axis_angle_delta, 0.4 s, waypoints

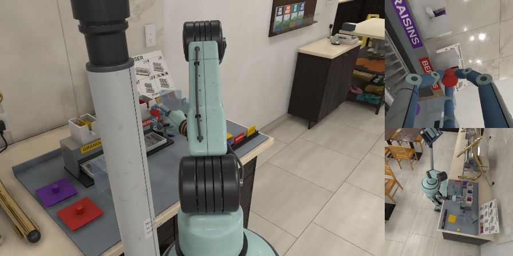R 498 -279 173, 100 3 1, 2 -71 70, 24, tips 0 -18 146, 19 11 146, -18 11 145. Base. Camera -334 389 698, 60 -63 -49, -72 -70 1

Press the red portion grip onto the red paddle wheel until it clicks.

position: 0.9 0.0 -0.3; rotation: -0.33 -0.95 0.00 0.5; gripper: 1.0; thumb: 0.0 2.8 -1.7; index: -3.4 -2.1 -2.7; middle: 3.3 -1.7 -2.4
base: 0.0 0.0 0.0
